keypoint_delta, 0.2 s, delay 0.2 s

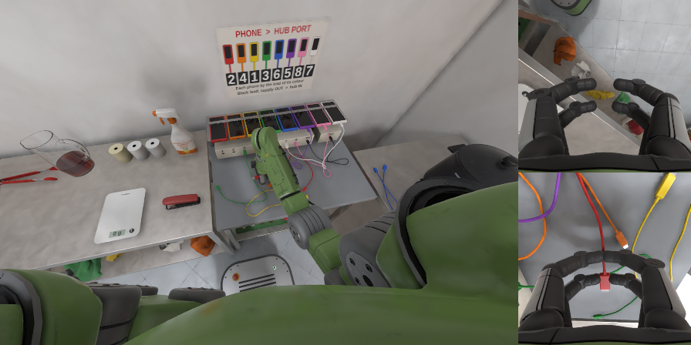R 20 690 406, 0 100 0, 29 0 -96, 0, tips 18 -7 132, 18 4 131, -18 13 130, -18 -14 130. L -570 632 -41, 0 100 0, -55 0 -84, 21, tips 18 18 131, 18 -18 130, -18 -19 130, -18 19 131. Base. Camera 734, 0 85 53, 100 0 0

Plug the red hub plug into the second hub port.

R501500502499501503502501495t500524476i500466465m500466470r500534470 L501499501503501504498501496t500499499i500500500m500500500r500500500 B492549500
